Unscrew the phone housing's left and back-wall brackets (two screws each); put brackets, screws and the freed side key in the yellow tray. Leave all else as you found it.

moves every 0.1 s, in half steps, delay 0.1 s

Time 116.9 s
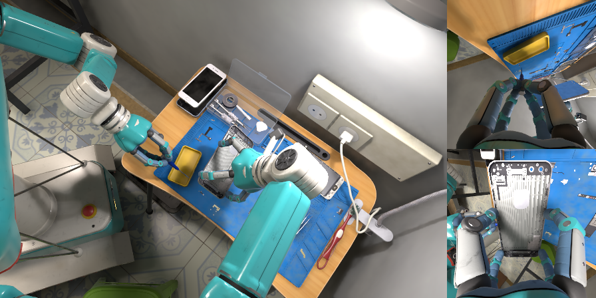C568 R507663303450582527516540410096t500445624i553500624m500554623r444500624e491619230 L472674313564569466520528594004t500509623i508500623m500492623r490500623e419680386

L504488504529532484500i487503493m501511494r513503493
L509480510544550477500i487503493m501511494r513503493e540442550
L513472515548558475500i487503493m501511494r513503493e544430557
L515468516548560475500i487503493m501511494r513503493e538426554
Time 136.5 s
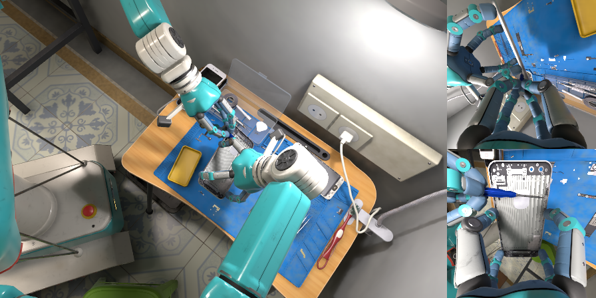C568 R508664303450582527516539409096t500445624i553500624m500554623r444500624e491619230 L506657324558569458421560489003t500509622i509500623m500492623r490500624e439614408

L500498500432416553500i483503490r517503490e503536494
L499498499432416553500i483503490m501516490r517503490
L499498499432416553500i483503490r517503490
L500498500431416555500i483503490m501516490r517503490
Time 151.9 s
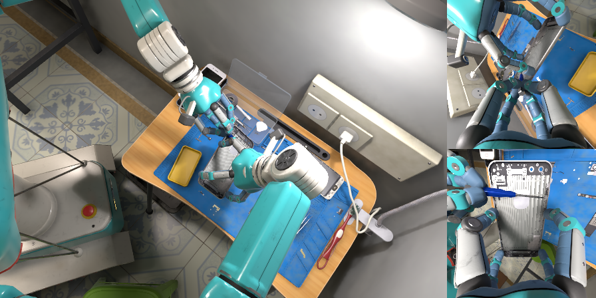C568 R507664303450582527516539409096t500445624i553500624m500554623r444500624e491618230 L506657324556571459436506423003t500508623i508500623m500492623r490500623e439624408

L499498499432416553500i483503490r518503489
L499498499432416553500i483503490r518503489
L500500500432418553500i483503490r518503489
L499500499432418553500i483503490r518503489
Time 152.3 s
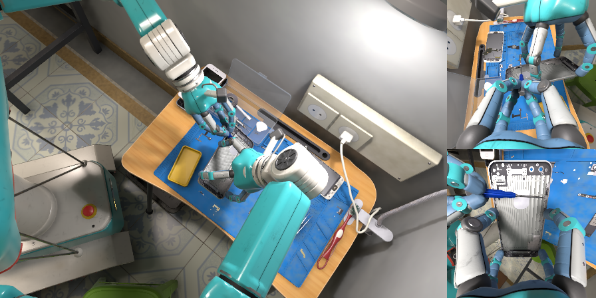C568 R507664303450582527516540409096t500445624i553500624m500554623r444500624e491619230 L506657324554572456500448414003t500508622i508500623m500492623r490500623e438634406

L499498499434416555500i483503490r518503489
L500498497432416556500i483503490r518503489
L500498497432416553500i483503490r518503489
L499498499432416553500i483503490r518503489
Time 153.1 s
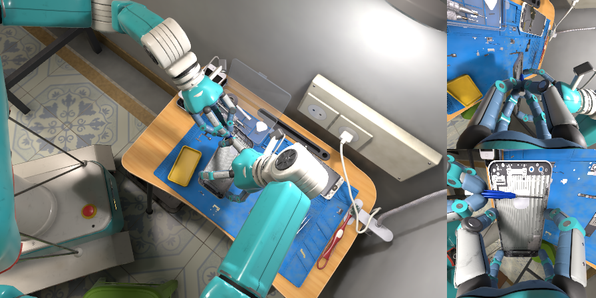C568 R507664303450582527516539409096t500445624i553500624m500554623r444500624e491618230 L506657324555569453582465545003t500508622i508500623m500492623r491500623e435653398

L500498497431418555500i483503490r518503490
L499494499445432544500i483503490r518503490
L496492501472464523500i483503490r518503490
L493490501504504496500t500492496i486503492m500513493r516503491
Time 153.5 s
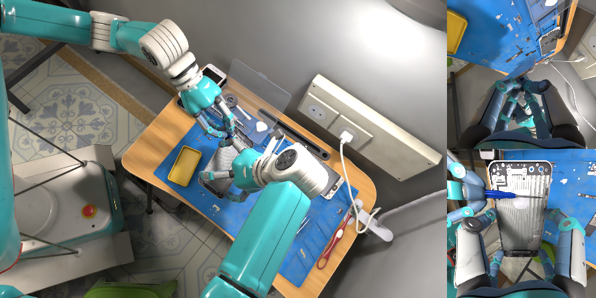C568 R507664303450582527516539409096t500445624i553500624m500554623r444500624e491619230 L506657324557567453544523587003t500508622i508500623m500492623r491500623e433662389

L494492503535544471500t500493496i488503493m500511494r513503492
L499494501558570453500i488503493r513503492
L499496501563580448500i488503493r513503493
L499496501565582447500t500492495i487503492r514503492
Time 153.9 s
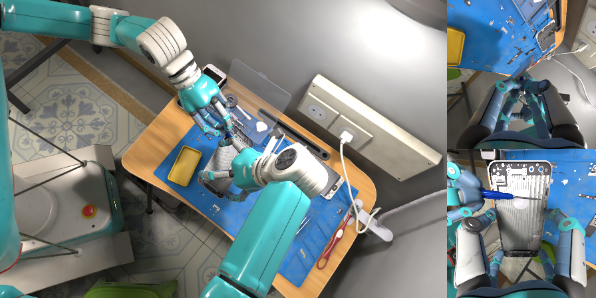C568 R507663303450582527516540410096t500445624i553500624m500554623r444500624e491618230 L505656325556568453566498575004t500509623i509500623m500491623r490500623e434658394

L499496501565580447500t500491495i485503491m500514492r516503491
L499496499565580447500t500490494i484503490m500515491r517503490
L499498499565580449500i483503490m500516490r518503489
L500498500565580449500i483503490r518503489
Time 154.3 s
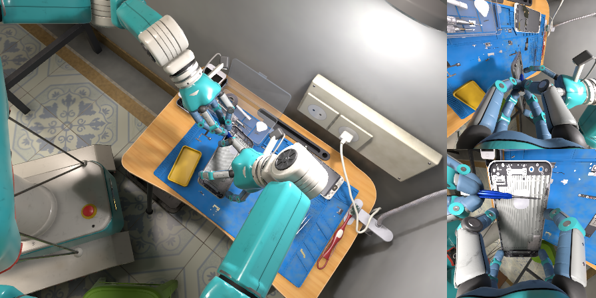C568 R507663303450582527516540410096t500445624i553500624m500554623r444500624e491619230 L505657325555569453582445514003t500508622i508500623m500492623r490500623e436649402

L499496501565580447500i483503490r518503489
L499496501565580447500i483503490r518503489
L499496501565580447500i483503490r518503489
L500496500565580449500i483503490r518503489
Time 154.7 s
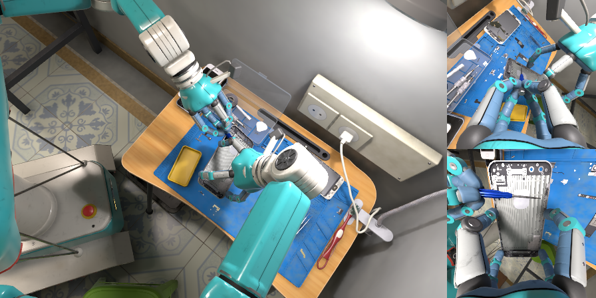C568 R507663303450582527516540410096t500445624i553500624m500554623r444500624e491619230 L505657325554571455543431442003t500508622i508500623m500492623r490500623e437639405

L499496499565582449500i483503490r518503489
L500496500565582447500i483503490r518503489
L499496501565580447500i483503490r518503489
L499496499565580447500i483503490r518503489
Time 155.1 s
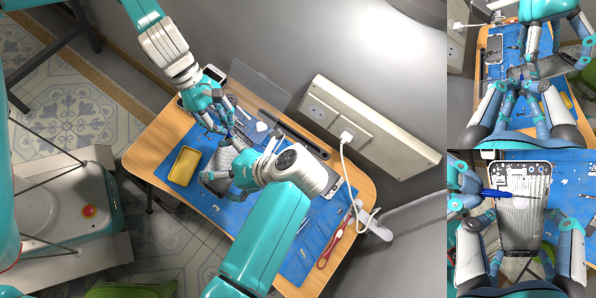C568 R507663303450582527516540410096t500445624i553500624m500554623r444500624e491619230 L505657325555572457475465410003t500508622i508500623m500492623r490500623e438630408

L499496499566580448500i483503490r518503489
L500496500565580449500i483503490r518503489
L499496499565580449500i483503490r518503489
L499496499565580447500i483503490r518503489e498458504
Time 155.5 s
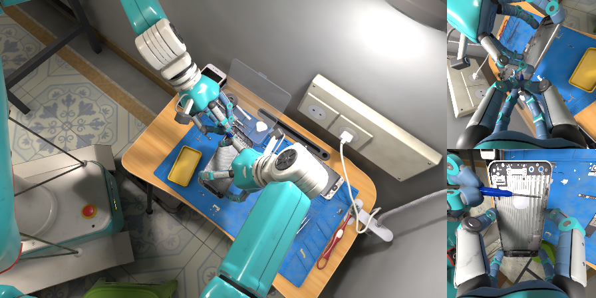C568 R507663303450582527516540410096t500445624i553500624m500554623r444500624e491619230 L506656325557571458425524439003t500508622i508500623m500492623r490500623e438622409

L499496499565580447500i483503490r518503489
L499496501559572455500i483503490m500516491r518503489
L499496501546556464500i483503490r518503489
L499496499530536476500t500491495i486503492m500513493r516503491
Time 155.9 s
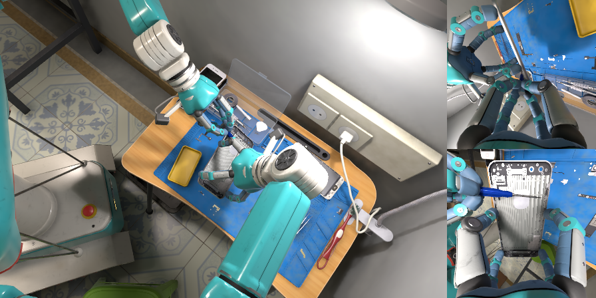C568 R507663303450582527516540410096t500445624i553500624m500554623r444500624e491619230 L506656325559569458426567506003t500508622i508500623m500492623r490500623e438614409

L499498499515516489500t500493496i488503493m500511494r513503493
Li488503493r513503493
L499496499500500500500i488503493r514503493
Li488503493r514503492
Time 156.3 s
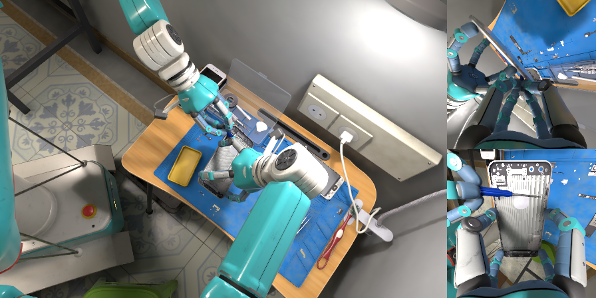C568 R507663303450582527516540410096t500445624i553500624m500554623r444500624e491619230 L506656325559569457436572527004t500509622i508500623m500492623r490500623e438611409

Lt500492496i488503493r514503492
L499498501i488503493r514503492
L500498500i488503493r514503492
L501498499i488503493r514503492
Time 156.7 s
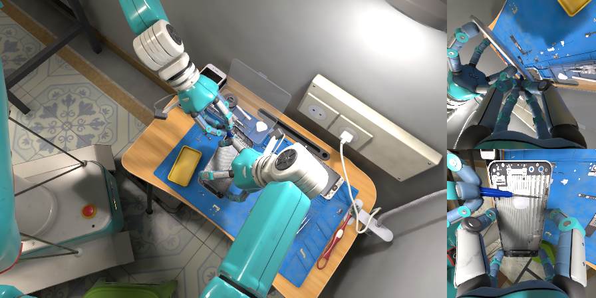C568 R507663303450582527516540410096t500445624i553500624m500554623r444500624e491619230 L506656325559568457436572527004t500509623i509500623m500492623r490500624e438611409

L502498496i488503493r514503493
L502500496i488503493r514503493
Li488503493r514503492
L501500499i488503493r514503492
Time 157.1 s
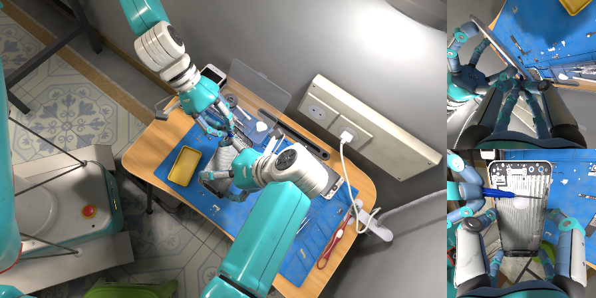C568 R507663303450582527516540410096t500445624i553500624m500554623r444500624e491619230 L506657324559568457436572527004t500509623i509500623m500491623r490500624e438612409

L500498500i488503493r514503492
Li488503493r513503492
Li488503493r513503492
Li488503493r513503492
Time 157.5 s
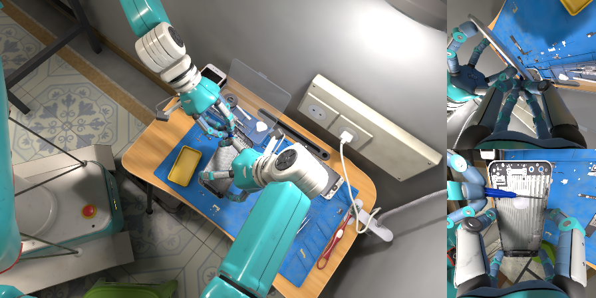C568 R507664303450582527516540410096t500445624i553500624m500554623r444500624e491619230 L506657324559568457436572527004t500509623i509500623m500492623r490500624e438612409

Li488503493r514503493
L497496500i488503493r514503493
L496492501i488503493r514503493
L496492504i488503493r514503492
Li488503493r514503492
Li488503493r514503492
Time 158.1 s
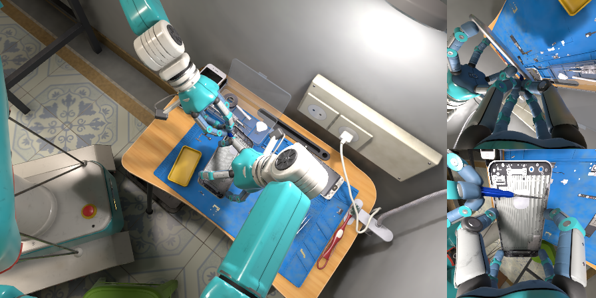C568 R507663303450582527516540410096t500445624i553500624m500554623r444500624e491619230 L506656325559568457436572527004t500509623i509500623m500491623r490500624e438612409

L499496499i488503493r514503492
Li488503493r514503492
Li488503493r514503492
Li488503493r514503492
Li488503493r514503492
L499498499i488503493r514503492
L501500499i488503493r514503492
L501502499i488503493r514503492
L501502499i488503493r514503492
Li488503493r514503492
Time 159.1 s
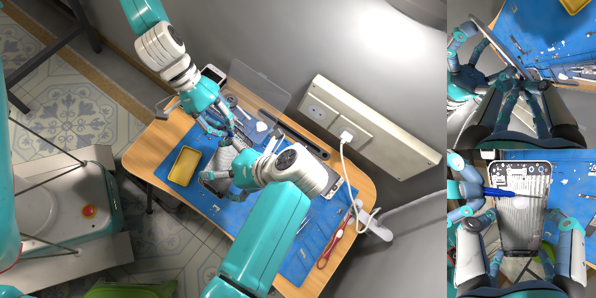C568 R507663303450582527516540410096t500445624i553500624m500554623r444500624e491619230 L506657325559568457436572527004t500509623i509500623m500492623r490500624e438612409

Li488503493r514503492
Li488503494r514503492
Li488503494r514503492
Li488503494r514503492
Li488503493r514503492
L499496499i488503493r514503492
L496492501i488503493r514503492
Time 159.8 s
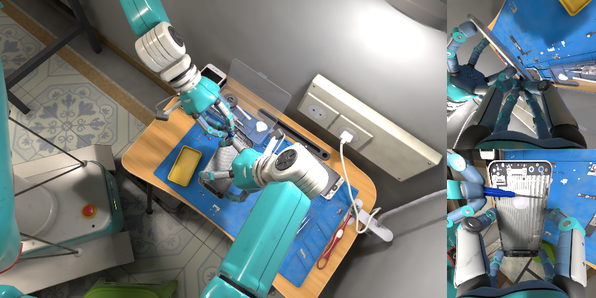C568 R507664303450582527516540410096t500445624i553500624m500554623r444500624e491619230 L506657324559568457436572527004t500509623i509500623m500492623r490500624e438612409

Li488503493r514503492
Li488503493r514503492
L501498499i488503493r514503492
L501500499i488503493r514503492
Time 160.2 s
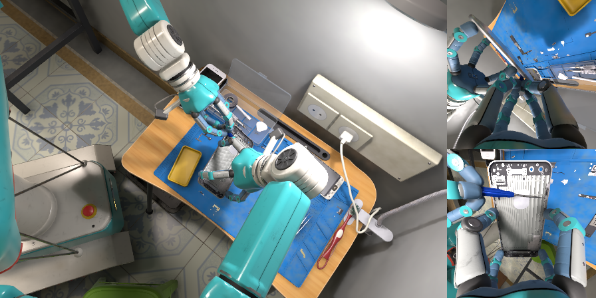C568 R507663303450582527516540410096t500445624i553500624m500554623r444500624e491619230 L506656325559568457436572527004t500509623i509500623m500491623r490500624e438612409

L500500497i488503493r514503492
L500500497i488503493r514503492
Li488503493r514503492
Li488503493r514503492
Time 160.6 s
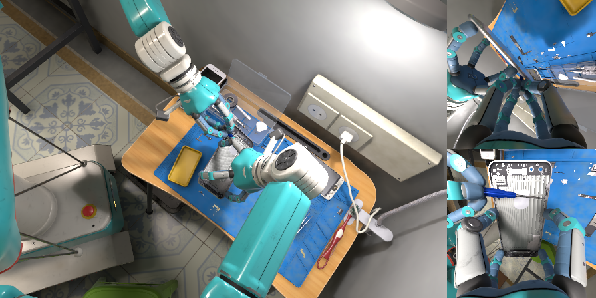C568 R507664303450582527516540410096t500445624i553500624m500554623r444500624e491619230 L506657324559568457436572527004t500509623i509500623m500492623r490500624e438612409

Li488503493r514503492
Li488503493r514503492
Li488503493r514503492
L499496501i488503493r514503492
L496492504i488503493r514503492
L494492503i488503493r514503492
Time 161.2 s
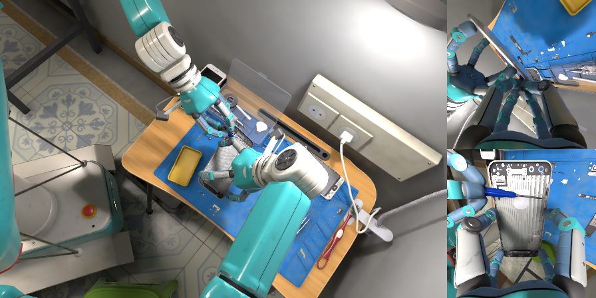C568 R507663303450582527516540410096t500445624i553500624m500554623r444500624e491619230 L506657325559568457436572527004t500509623i509500623m500492623r490500624e438612409

Li488503493r514503492
Li488503493r514503492
Li488503493r514503492
Li488503493r514503492
Li488503493r514503492
Li488503493r514503492
Li488503493m501511494r514503492
Li488503493m501511494r514503492
L500498500i488503493m501511494r514503492
L501500499i488503493m501511494r514503492
L503502497i488503493m501511494r514503492
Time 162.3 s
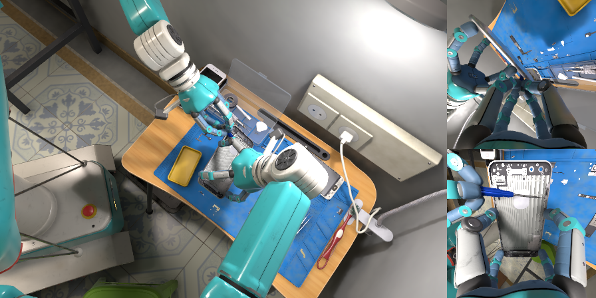C568 R507663303450582527516540410096t500445624i553500624m500554623r444500624e491619230 L506656325559568457436572527004t500509623i509500623m500491623r490500624e438612409

L500500497i488503493m501511494r514503492
Li488503494m501511494r514503492
Li488503494m501511494r514503492
Li488503493m501511494r514503492
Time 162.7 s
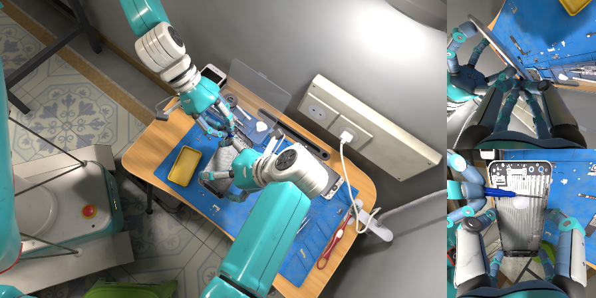C568 R507664303450582527516540410096t500445624i553500624m500554623r444500624e491619230 L506657324559568457436572527004t500509623i509500623m500491623r491500624e438612409

Li488503493m501511494r514503492
Li488503493m501511494r514503492
Li488503493m501511494r514503492
L500498500i488503493m501511494r514503492
L501498499487486509500i488503493m501511494r514503492
L501498499460454531500i488503493m501511494r514503492
L499498499441428548500t500491495i487503493m501512493r514503491
L499500499435418553500t500490494i486503492m501513492r516503490
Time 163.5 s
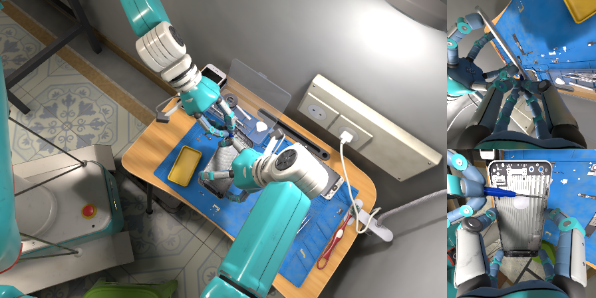C568 R507664303450582527516540410096t500445624i553500624m500554623r444500624e491619230 L507657324559569457427568508003t500509623i509500623m500491623r491500624e438615409

L500498500432416553500t500489494i484504491m501515491r518504489
L500498500432416553500i483504490m501516490r518504489
L500498500432416553500t500489494i483504490m501516491r518503489e500536494
L499498499431416555500i484504490m501516490r518503489
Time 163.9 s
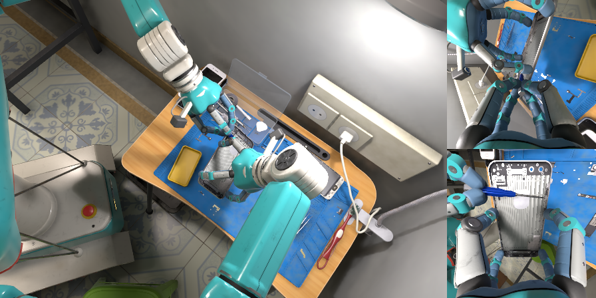C568 R507664303450582527516540410096t500445624i553500624m500554623r444500624e491619230 L506657325557571458426522436003t500508623i508500623m500492623r491500623e439623408

L499498499431416555500t500490494i484503490m501516490r518503489
L499500499434416555500i484503490m501516490r518503489
L499498499434416555500i484503491m501516491r518503489
L499498499432416553500i484504491m501516491r518503489
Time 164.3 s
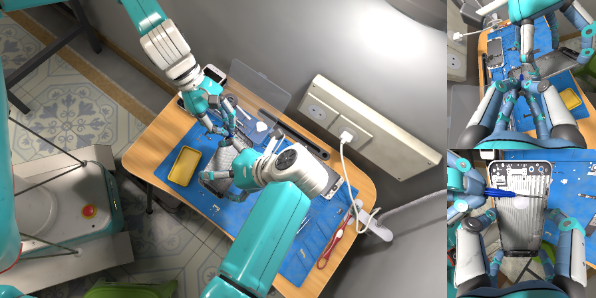C568 R507664303450582527516540409096t500445624i553500624m500554623r444500624e491619230 L506657325554572457481460410003t500508623i508500623m500492623r491500623e438632407

L499498499432416553500i484503491m501516491r518503489
L499498499432416553500i484503490m501516490r518503489
L499498499432416553500i484503490m501516490r518503489
L499498499431416555500i484503490m501516490r518503489
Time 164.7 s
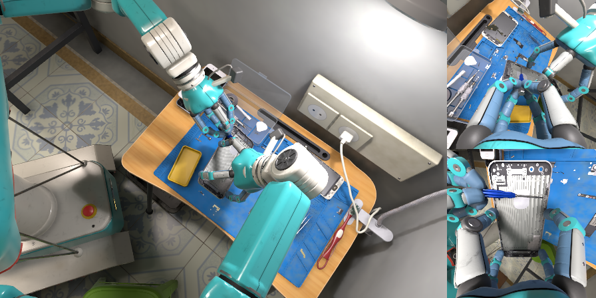C568 R507664303450582527516540410096t500445624i553500624m500554623r444500624e491619230 L506657325554571455551430450003t500508622i508500623m500492623r491500623e437641404

L499498499432416556500i484503491m501516490r518503489
L499498499434418555500i484503491m501516490r518503489
L500498497432418553500i484503491m501516490r518503489
L500498497432416553500i484503490m501516490r518503489
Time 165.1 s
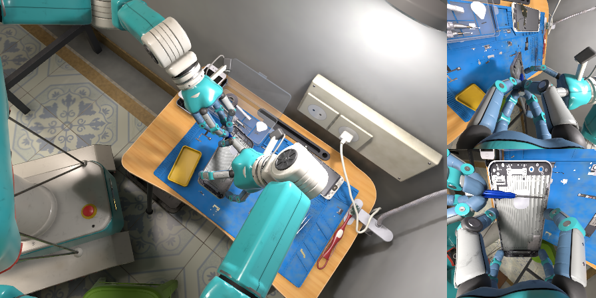C568 R507664303450582527516540410096t500445624i553500624m500554623r444500624e491618230 L506657324554569452584453527003t500508623i508500623m500492623r491500623e436651399

L500496497434416555500i484503490m501516490r518503489
L500496497434416555500i484503490m501516490r518503489
L497496500445432544500i484503491m501516490r518503489
L494492503470464524500i484503491m501516490r518503489
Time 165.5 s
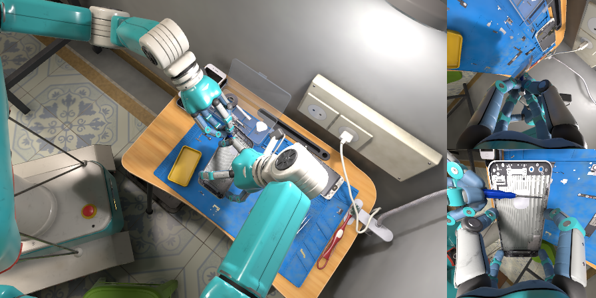C568 R507664303450582527516540409096t500445624i553500624m500554623r444500624e491618230 L506657324557568453555511583003t500508623i508500623m500492623r491500623e434661391

L493490504503504497500t500491495i487503492m501513492r515503491
L496492501537544469500t500493496i488503493m501511494r513503493
L499496501558570453500t500492496i488503494m501511494r513503493
L499496501563580448500i488503494m501511494r513503493
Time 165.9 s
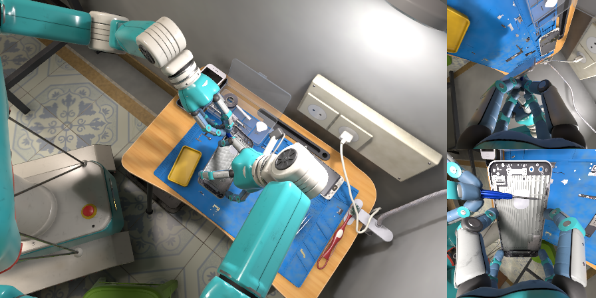C568 R507663303450582527516540410096t500445624i553500624m500554623r444500624e491618230 L505656325557567453554513583003t500508623i509500623m500491623r491500623e433661391

L499496501563580448500t500491495i487503493m501512493r514503492
L499496501565580447500t500490494i485503491m501514492r516503491
L499496501565580447500t500489494i484503490m501515491r517503490
L499496501566580448500t500489493i483503489m501516490r518503489
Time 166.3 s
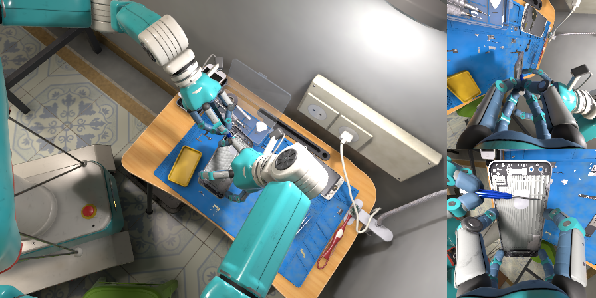C568 R507663303450582527516540410096t500445624i553500624m500554623r444500624e491618230 L505656325555569453584456532003t500508623i509500623m500491623r490500623e435651400

L500496500566580448500i483503490m501516490r518503489
L500498500565582447500i484503490m501516490r518503489
L499498499563582448500t500490494i484503490m501516490r518503489
L497496500565580449500i484503490m501516490r518503489
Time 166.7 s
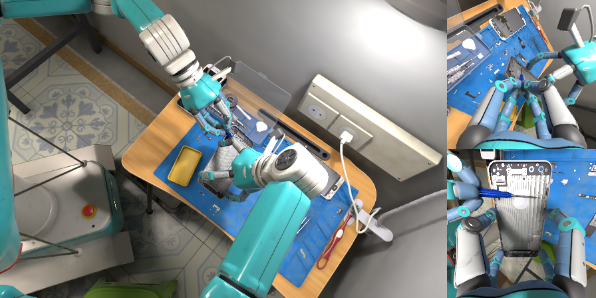C568 R507663303450582527516540410096t500445624i553500624m500554623r444500624e491619230 L505656325554571454557429458003t500508622i508500623m500491623r491500623e437641405

L499496501565580447500i484503490m501516490r518503489
L500496500565580447500i484503490m501516490r518503489
L500496500566580448500i484503490m501516490r518503489
L499496499566580448500i484503490m501516490r518503489
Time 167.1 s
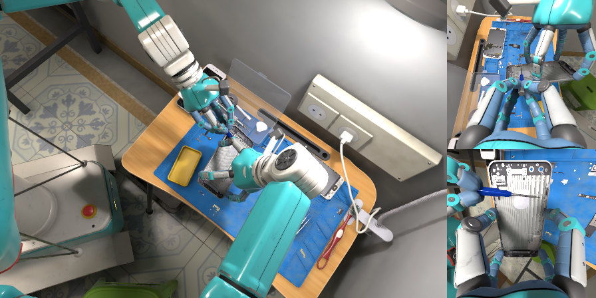C568 R507664303450582527516540410096t500445624i553500624m500554623r444500624e491619230 L505657325555572457492453412003t500508622i508500623m500491623r491500623e438633407

L499496499563580448500i484503490m501516490r518503489
L500496500563580448500i484503490m501516490r518503489
L499496501566580448500i484503490m501516490r518503489
L499496499566580448500i484503490m501516490r518503489
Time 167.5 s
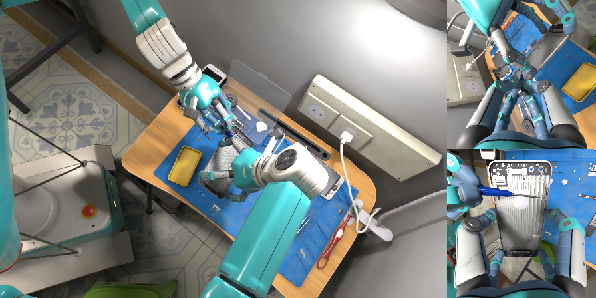C568 R507664303450582527516540410096t500445624i553500624m500554623r444500624e491619230 L506656325557571458434509426003t500508622i508500623m500491623r491500623e438624409

L499496499565580449500i484503490m501516490r518503489
L499496499565580449500i484503490m501516490r518503489
L499496499559574452500i484503490m501516490r518503489e497462503
L499496501546556464500i484503490m501517490r518503489
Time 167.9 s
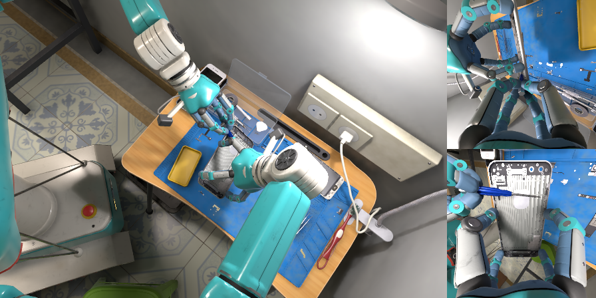C568 R507663303450582527516540410096t500445624i553500624m500554623r444500624e491619230 L506656325558569458421560490003t500508622i508500623m500491623r491500623e438617409

L499498501530536476500t500492495i486503492m501514492r516503491
Lt500493497i489503494m501511494r513503493
L499496499503504497500t500492496i488503494m501511494r513503493
Li488503494m501511494r513503493
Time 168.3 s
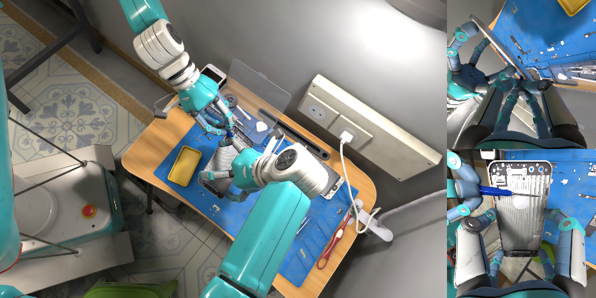C568 R507664303450582527516540410096t500445624i553500624m500554623r444500624e491618230 L506656325559568457436572527003t500508623i508500623m500491623r490500623e437612410

Li488503494m501511494r513503493
Li488503493m501511494r513503493
Li488503493m501511494r513503493
L499498499i488503493m501511494r513503493
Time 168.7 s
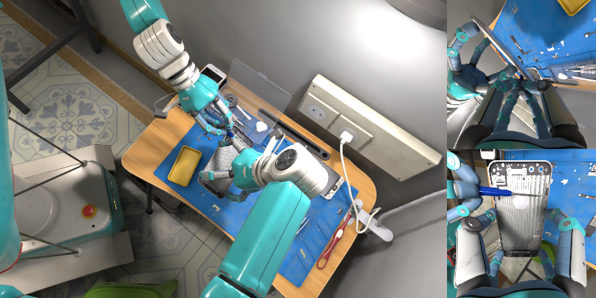C568 R507664303450582527516540410096t500445624i553500624m500554623r444500624e491618230 L506656325559568457436572527004t500508623i509500623m500491623r490500623e437612410

L499502499i488503493m501511494r513503493
L500502497i488503493m501511494r513503493
L502502496i488503493m501511494r513503493
L502500496i488503493m501511494r513503493
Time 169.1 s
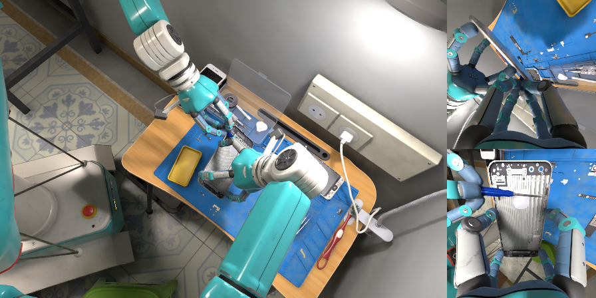C568 R507663303450582527516540410096t500445624i553500624m500554623r444500624e491618230 L506657325559568457436572527004t500508623i509500623m500491623r490500623e438613409

Li488503493m501511494r513503493
Li488503494m501511494r513503493
Li488503494m501511494r513503493
Li488503493m501511494r513503493
Li488503493m501511494r513503493
Li488503493m501511494r513503493
L500498500i488503493m501511494r513503493
L500500500i488503493m501511494r513503493
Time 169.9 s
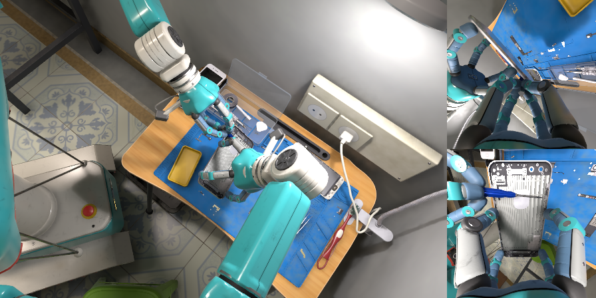C568 R507664303450582527516540410096t500445624i553500624m500554623r444500624e491618230 L506657324559568457436572527004t500508623i509500623m500491623r490500623e438613409

L501500499490484509500i488503493m501511494r513503493
L500500497463452531500i487503493m501512493r514503492
L499498499440428547500t500490494i486503492m501514492r516503491
L500498500432418553500i484503491m501516491r517503490
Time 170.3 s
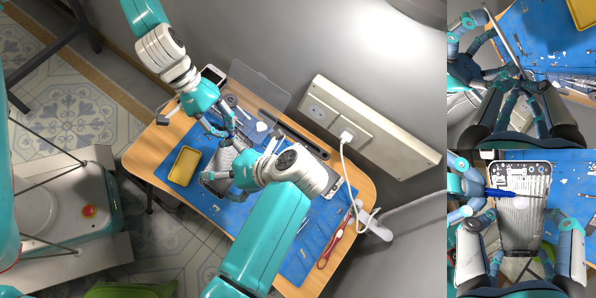C568 R508664303450582527516539409096t500445624i553500624m500554623r444500624e491618230 L506657324559569458423564499003t500508623i508500623m500491623r490500623e438615409

L500498500432416553500t500489493i483503490m501517490r518503489
L499498499432416553500i483503490m501517490r518503490
L500500500432416553500i484503490m501517490r518503489
L499500499432416553500t500490494i484503490m501517490r518503489
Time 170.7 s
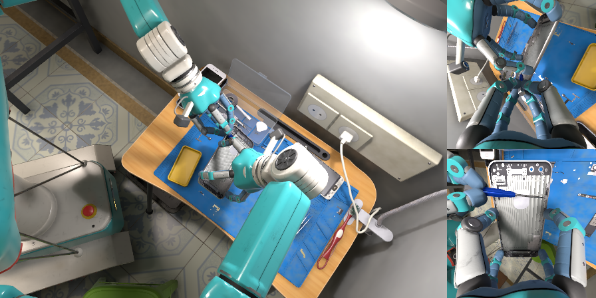C568 R507664303450582527516539409096t500445624i553500624m500554623r444500624e491618230 L506657324557571458431514429003t500508622i508500623m500491623r491500623e439624408

L499500499431416555500i484503490m501517490r518503489
L499498499431416555500i484503491m501517490r518503490e499538493
L500498500434416555500i484503491m501517490r518503489
L499498499434416555500i484503491m501517490r518503489
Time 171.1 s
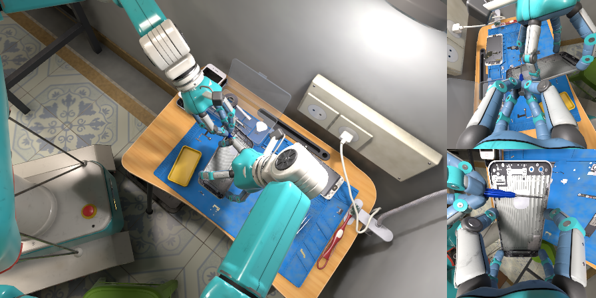C568 R507664303450582527516539409096t500445624i553500624m500554623r444500624e491619230 L506658325554572457491454412003t500508622i508500623m500491623r491500623e438633406

L499498499432416553500i484503490m501517490r518503489
L499500499432416553500i484503490m501517490r518503489
L500498497432416553500i484503490m501517490r518503489
L500498497432416553500i484503490m501517489r518503489
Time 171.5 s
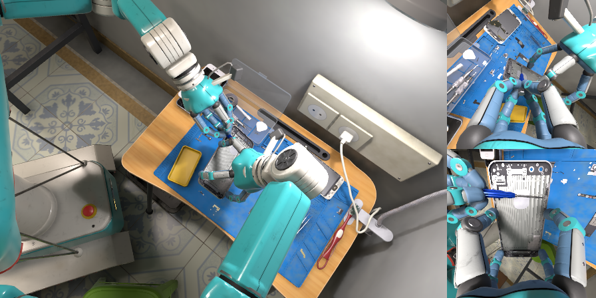C568 R507664303450582527516539409096t500445624i553500624m500554623r444500624e491619230 L506658324553571454558430459003t500508622i508500623m500491623r491500623e437642404

L499498499432416553500i484503490m501517489r518503489
L499498499432418553500i484503490m501517489r518503489
L500498497432418553500i484503490m501517490r518503489
L500498497432416556500i484503490m501517490r518503489
